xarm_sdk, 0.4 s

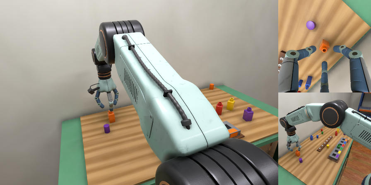R 674 32 958, 1 -1 -100, 100 5 1, 54, tips 0 -35 147, 31 18 147, -31 17 147. Base. Camera -115 124 1376, 87 -28 -42, -33 -94 -6
arm.set_servo_cartesian([673.9, 31.9, 958.1, 179.6, 0.5, 93.0])
arm.set_gripper_position(324)
arm.move_thumb(0.0, -34.7, 146.8)
arm.move_index(30.5, 17.7, 146.9)
arm.move_middle(-30.7, 17.3, 146.6)
base.move(0.0, 0.0, 0.0)

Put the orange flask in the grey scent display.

arm.set_servo_cartesian([672.1, 30.9, 921.4, 179.5, 0.5, 94.0])
arm.set_gripper_position(249)
arm.move_thumb(0.0, -27.4, 146.8)
arm.move_index(23.6, 13.7, 147.0)
arm.move_middle(-25.2, 14.5, 146.6)
base.move(-0.1, -0.1, 0.0)
